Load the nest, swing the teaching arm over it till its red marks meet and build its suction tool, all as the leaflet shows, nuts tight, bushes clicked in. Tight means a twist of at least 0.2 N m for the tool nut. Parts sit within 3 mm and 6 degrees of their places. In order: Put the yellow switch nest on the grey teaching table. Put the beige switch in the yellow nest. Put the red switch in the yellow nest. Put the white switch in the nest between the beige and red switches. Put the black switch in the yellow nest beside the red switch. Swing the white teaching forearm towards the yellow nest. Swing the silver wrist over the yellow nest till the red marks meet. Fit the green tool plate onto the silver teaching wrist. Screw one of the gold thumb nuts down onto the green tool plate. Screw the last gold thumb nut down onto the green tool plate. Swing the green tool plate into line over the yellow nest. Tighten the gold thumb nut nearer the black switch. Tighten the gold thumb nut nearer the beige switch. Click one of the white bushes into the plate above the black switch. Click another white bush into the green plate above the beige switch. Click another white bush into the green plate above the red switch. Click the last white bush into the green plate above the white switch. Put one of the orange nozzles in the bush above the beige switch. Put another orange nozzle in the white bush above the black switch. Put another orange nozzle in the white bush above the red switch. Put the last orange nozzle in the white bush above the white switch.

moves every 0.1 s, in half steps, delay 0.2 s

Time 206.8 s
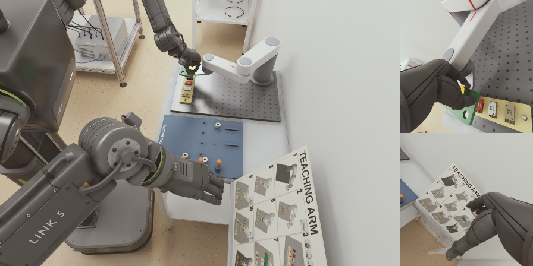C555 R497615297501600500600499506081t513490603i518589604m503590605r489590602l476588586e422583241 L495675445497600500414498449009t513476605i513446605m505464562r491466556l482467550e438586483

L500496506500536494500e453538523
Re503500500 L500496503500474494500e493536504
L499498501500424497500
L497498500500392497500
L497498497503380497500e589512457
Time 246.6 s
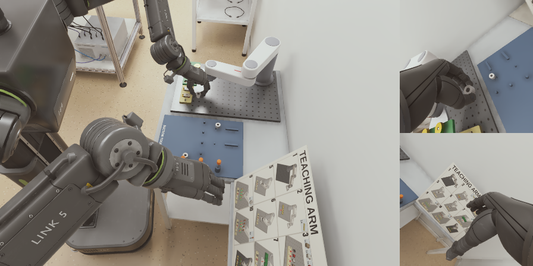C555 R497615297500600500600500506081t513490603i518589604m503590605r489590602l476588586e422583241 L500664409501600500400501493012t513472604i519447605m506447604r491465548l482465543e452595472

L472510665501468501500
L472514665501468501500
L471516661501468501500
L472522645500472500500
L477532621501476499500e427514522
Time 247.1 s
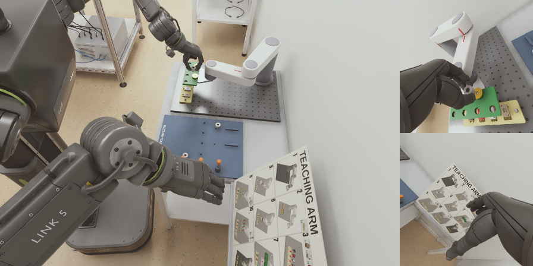C555 R497615297500600500600500506081t513490603i518589604m503590605r489590602l476588586e422583241 L495664438500600499403500474012t512472604i519447605m506447604r491464547l482465543e428596490

L484538584501482499500
L490538548
L494532522
hold
hold
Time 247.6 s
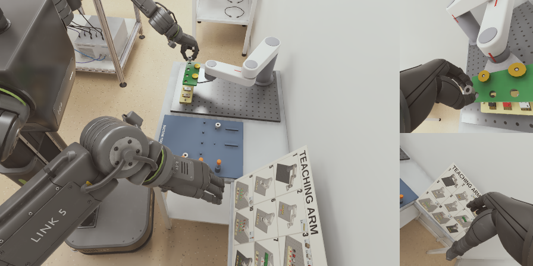C555 R497615297500600500600500505081t513490603i518589604m503590605r489590602l476588586e422583241 L492671461501600499409501459012t512472604i519447605m506447604r491464547l482465543e413599494

hold
hold
L499500499
L499502496499500496500
L497504494497500491500
L496506496
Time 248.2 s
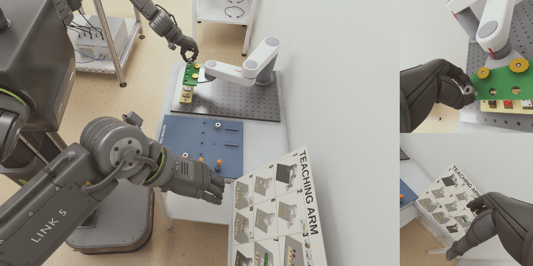C555 R497615297500600500600500506081t513490603i518589604m503590605r489590602l476588586e422583241 L491673462501600500409501459012t512472604i519447605m506447604r491464547l482465543e413599494

L497506497t501491498i500504499m499505499
L499506499
L499506499
Lt501490497i499506498m500506498
L497504500
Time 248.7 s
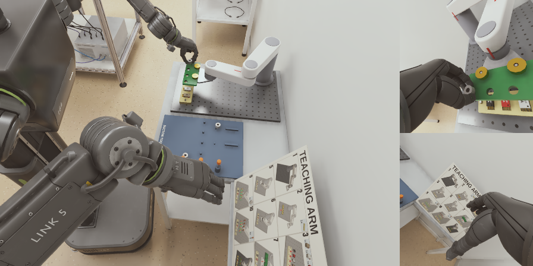C555 R497615297500600500600500506081t513490603i518589604m503590605r489590602l476588586e422583241 L491674461504600499409503459012t513472604i520447605m505447605r491464547l482465543e413600495

hold
hold
hold
Lt500492497i500504499m500504498
L499500499501500504500t500497500i500501500m500502500
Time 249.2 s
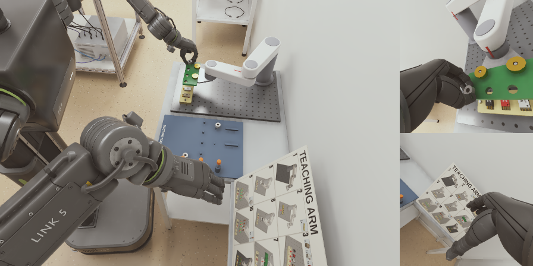C555 R497615297500600500600500506081t513490603i518589604m503590605r489590602l476588586e422583241 L491675461504600499409503459011t513472604i520448605m505448605r491464547l482465543e413600494

L499498499503500509500t500501500i500499500m500499500
L501494499503500509500t500502500m500499500
L501488501t500502500i500498500m500498500
L501484501t500502500i500498500m500498500
L501484501t500497500i500503500m500501500r500502509l500502507
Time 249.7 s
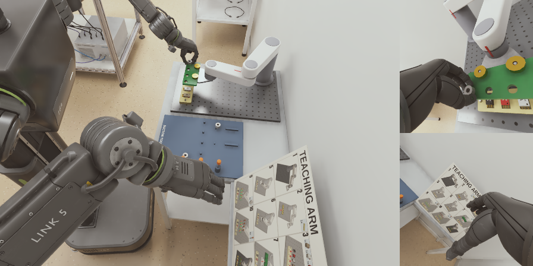C555 R497615297500600500600500505081t513490603i518589604m503590605r489590602l476588586e422583241 L491675461501600500409500459015t513474604i520446605m505446605r491464547l482465543e414600494

L501488501t500495500i500505500m500501500
L500490500
L500492500t500496500i500505500
Lt500496500i500505500m500499500
L497494500t500496500i500505500
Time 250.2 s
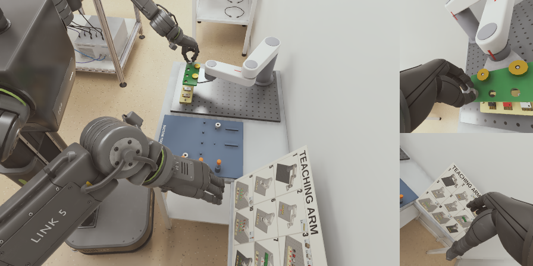C555 R497615297500600500600500506081t513490603i518589604m503590605r489590602l476588586e422583241 L492672461500600500409500459010t513470604i520450605m505446605r491466555l482467549e414599494

L497496500t500496500i500505500
Lt500496500i500505500
Lt501492497i499504498m500505498r500500499
L499500501t502480490i497510495m500513495r500500498l501499498
L499504501t504469482i495515492m499518492r500500497
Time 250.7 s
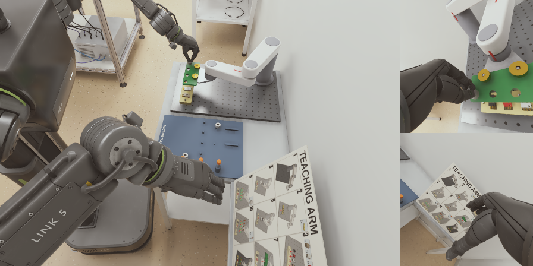C555 R497615297500600500600500506081t513490603i518589604m503590605r489590602l476588586e422583241 L492672461500600500409500459001t513465605i521457606m505445605r491466556l482467550e414599494

L497508500t503481490i496511495m500509496
L499510499t502494497i498505498m500503499r500500498l501500498
L499512499t501505502i501499501m501498502r500500498l500500498
L497514500t501506502i503498501m500497502r500500498
L497518500i502497502r500500498l500500498
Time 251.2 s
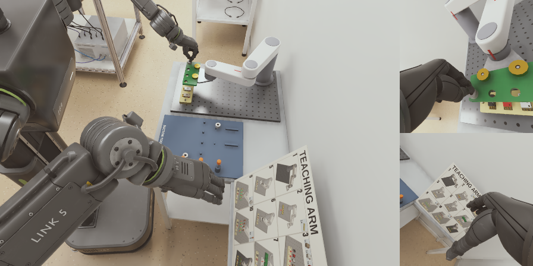C555 R497615297500600500600500506081t513490603i518589604m503590605r489590602l476588586e422583241 L492673461500600500409500459000t511456601i518461604m505452603r492466552l483466547e414599494

L497524500r500499498l500499499
L497528500r500499499
L497532500t501502500i502495502
L499500501t502498499i502496502m500501500r500500501l500501501
Lt504486493i500501499m500507497
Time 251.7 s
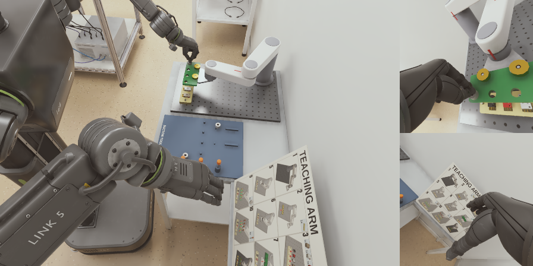C555 R497615297500600500600500506081t513490603i518589604m503590605r489590602l476588586e422583241 L492673461501600500409501459000t510461602i518464603m504450605r492466550l482466545e415599494

Lt506475486i498507495m500513493r500499499l501500500
Lt506475485i497508495m500513493l500499498
Li498508495r500500498
Lt507479487i498508495r500499498
L494494497t506482488i499507496m498512493r500499498l500499498
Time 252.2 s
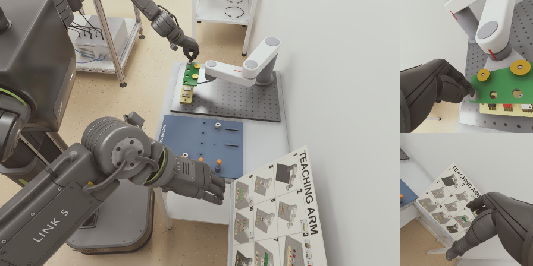C555 R497616297500600500600500505081t513490603i518589604m503590605r489590602l476588586e422583241 L493674462500600500409500459000t510455600i517465602m506451604r492465549l482466545e415600494

L496482498t504489493i501503499m498508496r500499498
L497476500t503497498i502499502m499504499r500499498
L497480500t502505502i503495503m500499501l500499498
Lt501506502l501500500
Lr500501502l501501502
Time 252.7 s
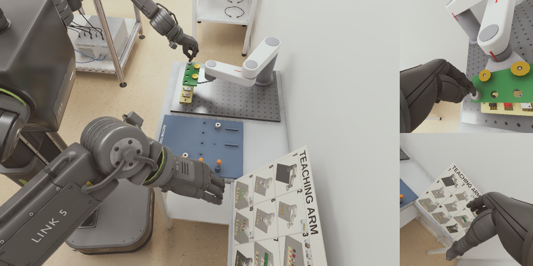C555 R497615297500600500600500506081t513490603i518589604m503590605r489590602l476588586e422583241 L492671461500600500409500459000t512455600i521463604m504451605r492464547l481464542e414599494

Lr500501503l501502503
Lr500501503l500501503
Lr500501502l500501502
L499496499
L499490499m501501499
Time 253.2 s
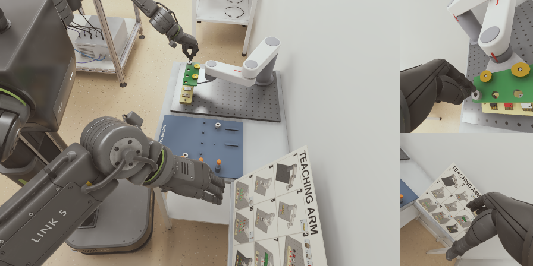C555 R497615297500600500600500506081t513490603i518589604m503590605r489590602l476588586e422583241 L492670461500600500409500459000t511459601i521460605m504450605r492465549l482466545e413599494

L500478497r500500501l500500501
L502462493500502500500i501499500
Re504510499 L511456471500510500500t501506502i502497501m500499500r500500501
L524456441500518500500t501514503i501489503m500495501r500501502l500500501
R496500498 L540462406500530500500t501520502i501481502m500491500r500502503l500500501
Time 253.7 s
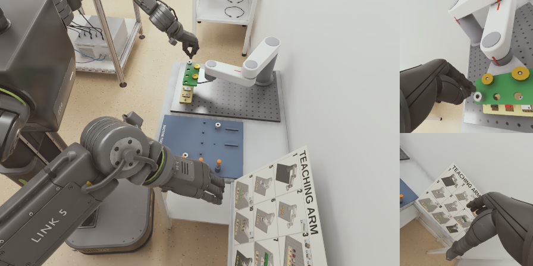C555 R497615297500600500600500506081t513490603i518589604m503590605r489590602l476588586e422583241 L492666461500600500409500459000t511459601i521461605m505450605r492465551l482466546e413599495

L552468378500538500500t501518502i500483501m500492501l500500501e600476466
L558478361500542500500i500487500m500495500r500500503l501501503e613472456
R497500500 L561488356500544500500i499495499
L558518361499542499500
L553552370499540499500l500500501
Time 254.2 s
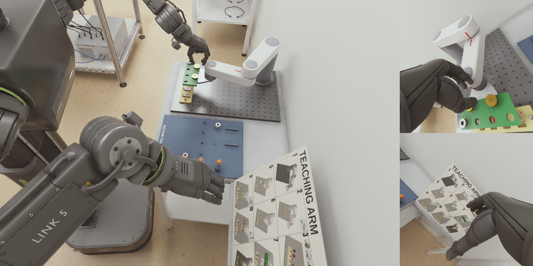C555 R497615297500600500600500505081t513490603i518589604m503590605r489590602l476588586e422584241 L502660440500600500402500481027t512480604i522441607m505441605r492467555l482467548e426595490

L548582379499538499500t500499500i499500499e602534425
L545600388499536499500e594546419
L544608392499534499500e585552416
L542608396499532499500
L536598408499528499500
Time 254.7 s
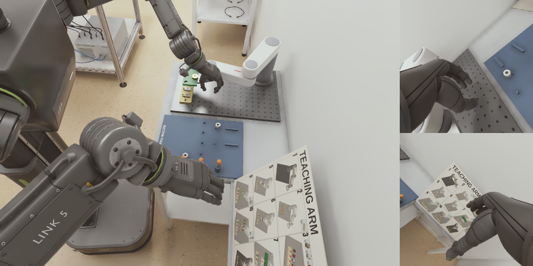C555 R497616297500600500600500505081t513490603i518589604m503590605r489590602l476588586e422584241 L513673415499600500400499507027t512480604i520441605m505441605r492466555l482467550e448598476

L532584423499524499500
L523562443499518499500
L515544461500514497500
L509526478
hold
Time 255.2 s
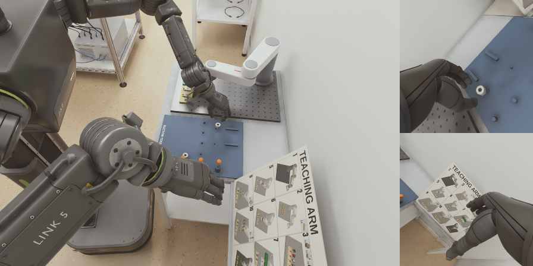C555 R497616297500600500600500505081t513490603i518589604m503590605r489590602l476588586e422585241 L519689399499600500403499524027t512480604i520441605m505441605r492466555l482467550e461608460

L500506497
L499502501499500499500
hold
hold
L497510503500502500500
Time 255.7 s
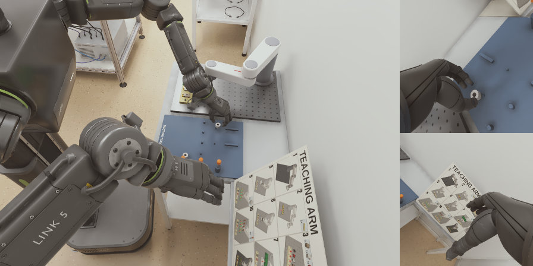C555 R497616297500600500600500506081t513490603i518589604m503590605r489590602l476588586e422585241 L521693396500600500404500527027t512480604i520441605m505441605r492466555l482467550e462611457

L496520504
L496526504
L497526503t500498500i500502500m500503500e502512490
L499518501t500493500i500508500m500508500
L497510500500498500500t500497500i500503500m500502500
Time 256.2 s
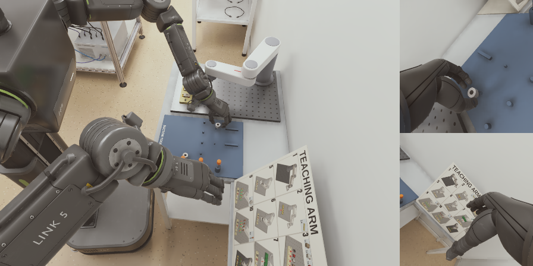C555 R497616297500600500600500506081t513490603i518589604m503590605r489590602l476588586e422585241 L521696396500600500404500528027t512480604i520441605m505441605r492466555l482467550e462613457

L497504500t501494499i499502499m500502499r500500499l500500499
Lt500498500i500503500m500504500r499500500l500500501
Lt500498500l500500501
Lt500498501
Lt500501500i499500500m500501500
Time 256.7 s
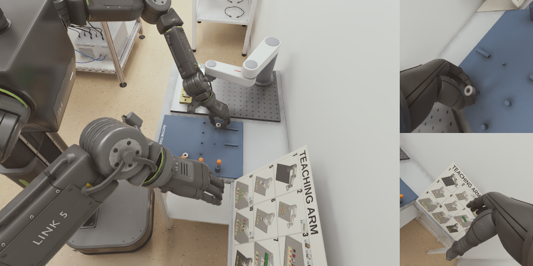C555 R497616297500600500600500505081t513490603i518589604m503590605r489590602l476588586e422585241 L521698396500600500404500527015t513474604i520447605m505447605r492466555l482467550e462614456

Lt500495499i499501500m500502499r500500499l500500499
R499498501 L499494501t501490497i499503499m500504498r501500497l501500498
L499482501t501488496i500505498m500505497
L493472507499500499500t501490497l501500498
R499498501 L483470519t501489497i499506498m500506498r500500498l501500498
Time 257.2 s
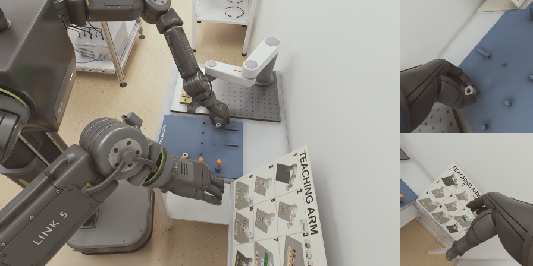C555 R497616297500600500600500506081t513490603i518589604m503590605r489590602l476588586e422585241 L521697396500600500404500527012t513473604i519448605m505449605r492466554l482467549e462614456

L468466536499504499500t500493498i499504499m500505499r500500498
L455458554500506500500r500500498l500500498
L440446571500510500500r500500498l500500498e449452579
L427436586499510501500t501491498i499505499m499506498r500500498l500500498e431444590
L417430598499512501500t501489497m499506497r499500498l500500498e411438598
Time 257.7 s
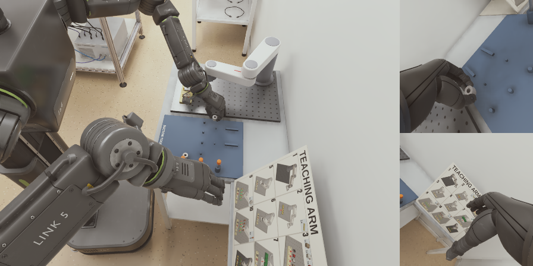C555 R497616297500600500600500506081t513490603i518589604m503590605r489590602l476588586e422585241 L516690402501600500404501529012t513473604i520449605m506449606r492466551l483467546e459610463

Re503498500 L413426603500512503500i499506498e393442599
L410426603500514503500r500499498l500499499e376458596
Re504502502 L411426601500514503500r500499499l500499499e362468587
L417440590499512501500e364486572
L430460578499510501500e379498552
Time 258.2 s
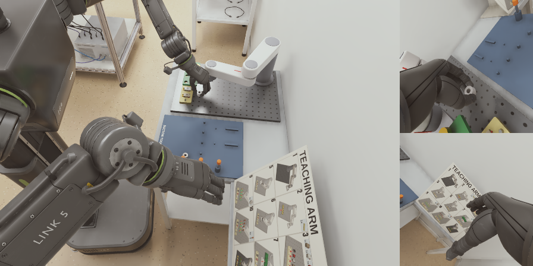C555 R497615297500600500600500506081t513490603i518589604m503590605r489590602l476588586e422585241 L500676422501600500407501537011t513473604i520449605m505450605r492466548l482466544e440599483

L449486557499508501500
L469510535r500499499l500499499
L484518515
L491514505501502501500t500492498i500503499m500503499
L496506501r500499500
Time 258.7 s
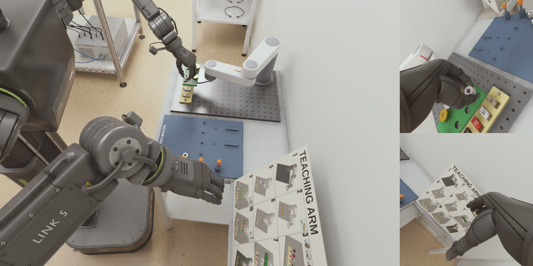C555 R497615297500600500600500506081t513490603i518589604m503590605r489590602l476588586e422585241 L489671434501600499410501543011t513473604i520449605m505450605r492465547l482465543e418598493

hold
L497500500
hold
hold
L500502497503500497500
L500504494504500496500
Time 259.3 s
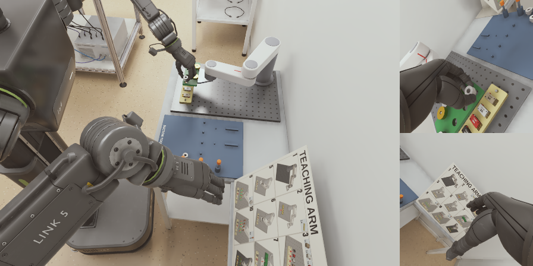C555 R497615297500600500600500506081t513490603i518589604m503590605r489590602l476588586e422585241 L488673435500600500410500543012t513473604i520449605m505449605r492464547l482465543e418599493

L497506494
L497508497
L497508500
L497508500
L497508500
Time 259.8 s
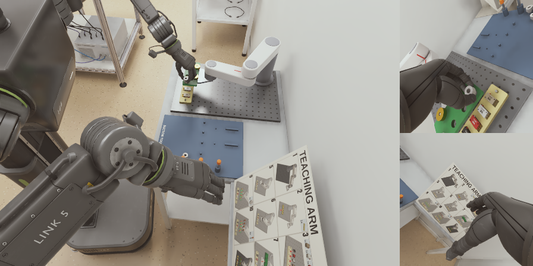C555 R497615297500600500600500506081t513490603i518589604m503590605r489590602l476588586e422585241 L489674434502600501410501543012t513473604i520449605m505449605r492464547l482465543e419599493

Lt501491497i499504499m500504498
L500506500t501489497
L500498500t501488496i499505499m500505499
L499498501m500504499
hold
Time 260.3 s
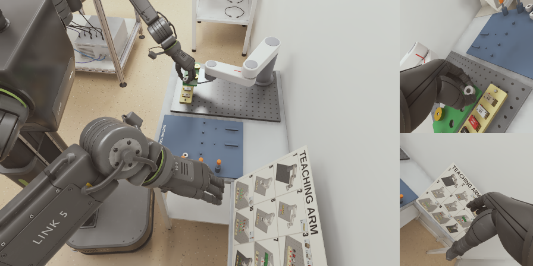C555 R497615297500600500600500506081t513490603i518589604m503590605r489590602l476588586e423585241 L488675434502600501410501543011t513474604i520449605m505450604r492464547l482465543e419599493

hold
hold
hold
L499494501
L499490501
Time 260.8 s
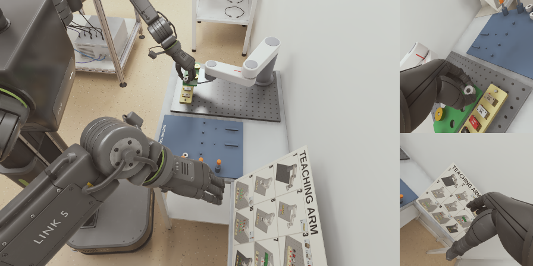C555 R497615297500600500600500506081t513490603i518589604m503590605r489590602l476588586e423585241 L488674434502600502410501543011t513473604i520449605m505450605r492464547l482465543e419599493

Lt500491497
L499492499t500493498i499504499m500503499
hold
hold
hold
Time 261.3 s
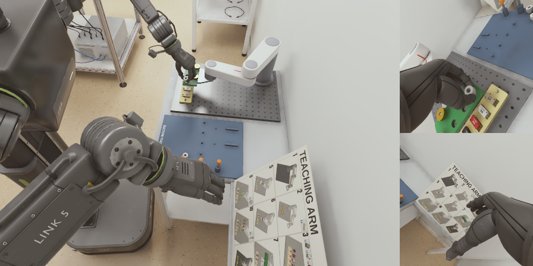C555 R497615297500600500600500506081t513490603i518589604m503590605r489590602l476588586e422585241 L488673434502600501410501543011t513473604i520449605m505449605r492464547l482465543e419599493

hold
L497502503494500503500
L498504504489500505500
L498504504
hold
hold
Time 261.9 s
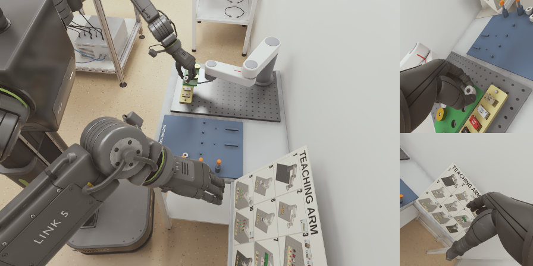C555 R497615297500600500600500506081t513490603i518589604m503590605r489590602l476588586e422585241 L488673434501600499410501543012t513473604i520449606m505449606r492464547l482465543e418599493

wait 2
L497500500
L496502498497500500500
L496504498
L496506498
L499506499
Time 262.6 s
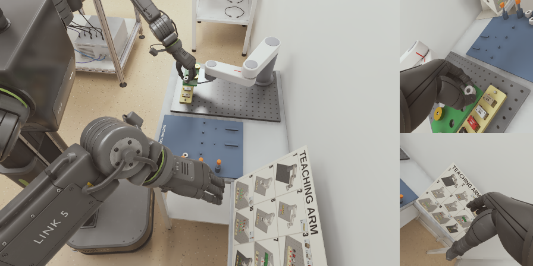C555 R497615297500600500600500506081t513490603i518589604m503590605r489590602l476588586e422585241 L488674434500600496410501543012t513473604i520449606m505449606r492464547l482465543e418599493

L499506499
hold
hold
hold
L497500500503500500500t500496499i499502499m500502499
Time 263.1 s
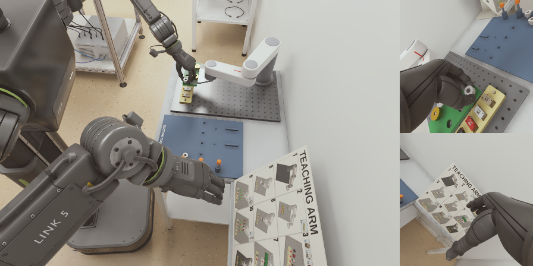C555 R497615297500600500600500506081t513490603i518589604m503590605r489590602l476588586e422585241 L488675434499600495410502543012t513473604i520449606m505449605r492464547l482465543e418599493

L497500500508500500500t501500500i500501500m500501500
L499496499510500499500t500501500i500499500m500499500
L499492499t500502500i500498500m500498500
L500488497t500502500i500497500m500497500
L500484497t500498501i500503500m501501500r500502506l500502505
L499484499t500495500i500506500m500501500r500502508l501502507
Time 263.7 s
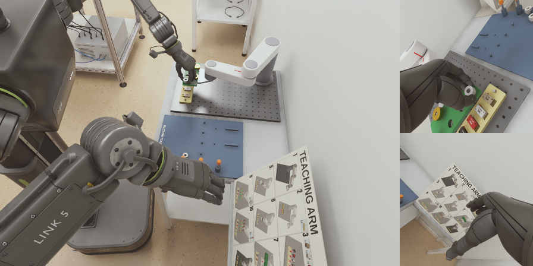C555 R497615297500600500600500505081t513490603i518589604m503590605r489590602l476588586e422585241 L488675434500600499410500543014t513475604i520448606m505448606r492464547l482465543e419599493

L499488499m500501500
L500492500t500494500i500507500
L500494500t500495500i500507500
L499494501t500495500l500500501
Lt500495500
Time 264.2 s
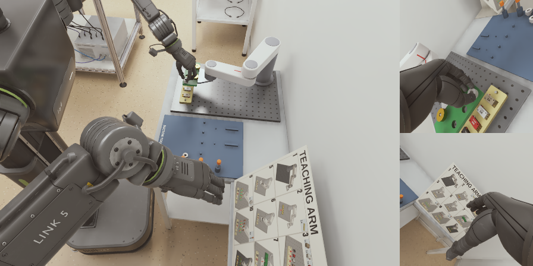C555 R497615297500600500600500506081t513490603i518589604m503590605r489590602l476588586e422585241 L489673434500600500410500543009t513471604i520452606m505448606r492466555l482467549e419599493

Lt500496499i499504499m500503499
Lt502483493i497509496m500510496r500500499l500500498
L499500499t504472485i495515493m499516493r500500497
L499502499t505469481i495517491m499515492
L499506499t505478487i496513493m500509495l501500498
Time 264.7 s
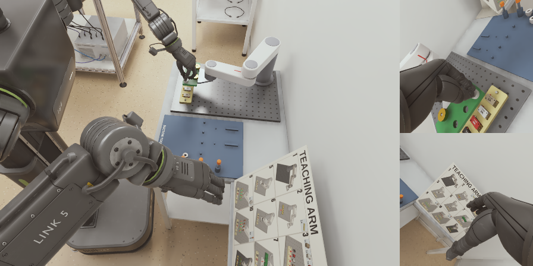C555 R497615297500600500600500506081t513490603i518589604m503590605r489590602l476588586e422585241 L489672434500600500410500543000t512464604i520459605m505451604r492466555l482467550e419599493

L497510500t502490494i498506497m500504498r500500498
L497512500t501499499i500501500m500500501r500500498l501500498
L497514500t500506501i501498501m499497502r500500498l500500498
L497518500i501497501r500500498l500500498
L496522501r499499499l500499499
